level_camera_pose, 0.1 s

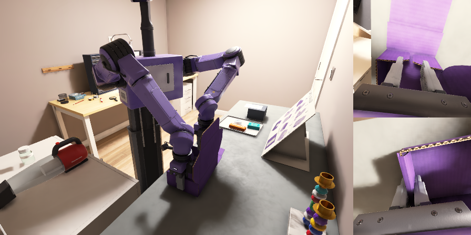R 9 506 512, -1 100 -1, 51 1 86, 14. L 119 465 690, 1 100 -1, 86 -1 -52, 39. Base. Camera 535, -1 41 91, 100 2 0
R502627378499600499551501586014 L530616422501600499586499448039 B500500500

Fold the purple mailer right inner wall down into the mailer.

R502629377493599489551513585008 L529619423500600500585500448040
